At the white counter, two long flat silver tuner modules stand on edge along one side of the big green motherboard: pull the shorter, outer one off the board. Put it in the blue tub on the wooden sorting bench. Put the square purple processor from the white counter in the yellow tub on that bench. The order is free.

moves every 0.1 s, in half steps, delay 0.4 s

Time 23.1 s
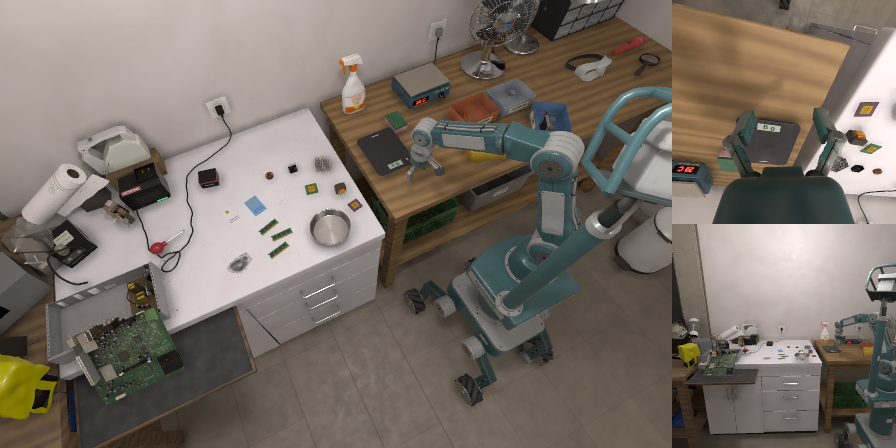C559 R551750446500600500422500438060

B500549500
B500541500
B500531500
B500520500
B500508500
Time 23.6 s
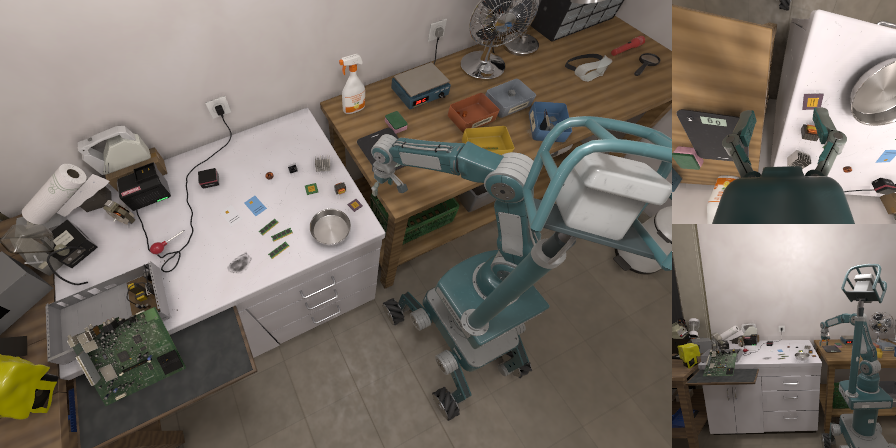C559 R521751431501600500422500438060

hold
hold
hold
hold
hold
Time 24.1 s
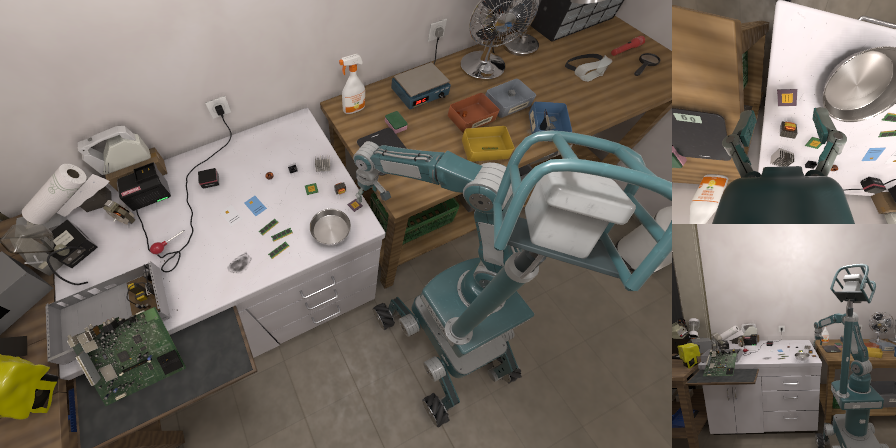C559 R510750426501600500422500438060

hold
hold
hold
hold
R495512506
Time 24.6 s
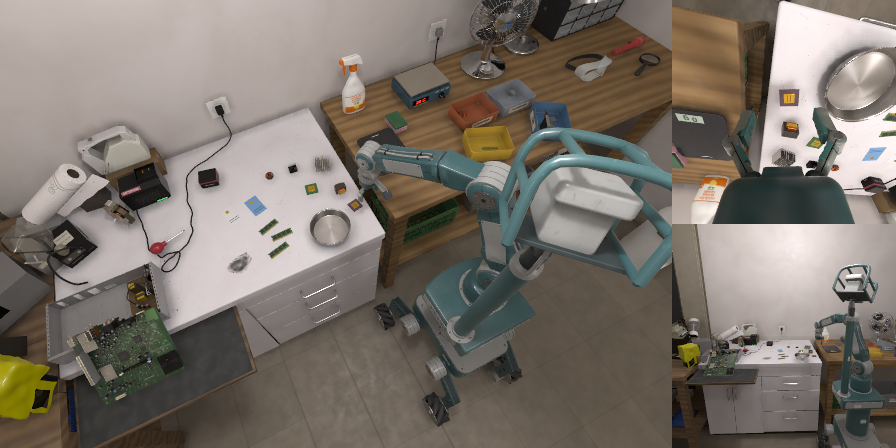C559 R511750426500600500422500438060

R486532516
R478552525500502500500
R473562530
R470570533499502502500
R470572533501502503500
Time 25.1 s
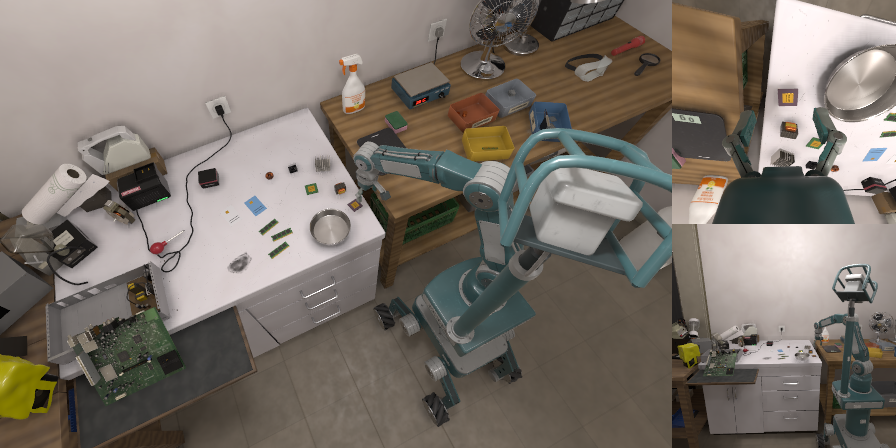C559 R509753427500600500422500438060

R477566527502502501500
R486556518
R494544508
R502534501
R503516499
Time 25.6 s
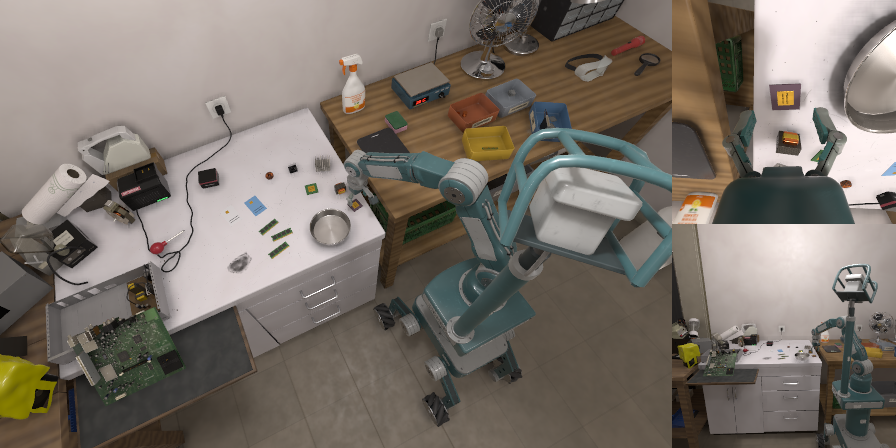C559 R501772436500600500421500439060

R503502499
hold
hold
R503502499
R501506498
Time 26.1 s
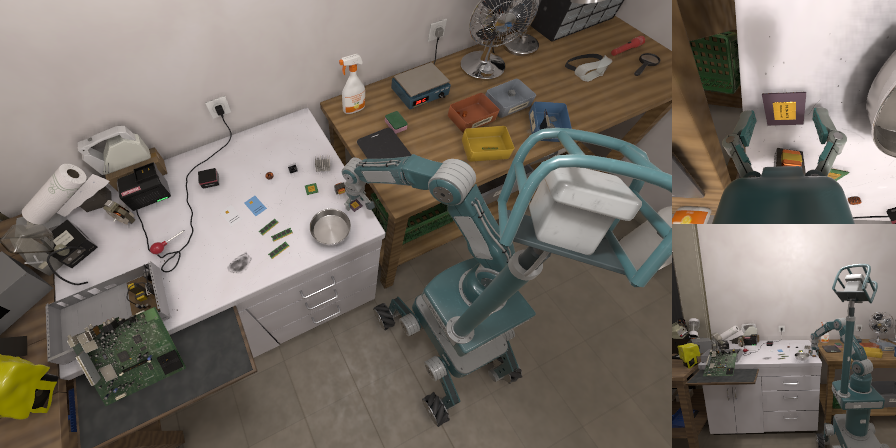C559 R499782437500600500420500439060

R501504498
R503500499499502502500
hold
R503496499500500500460
R503496499500500500460
R503496499500500500460
R503496499500500500460
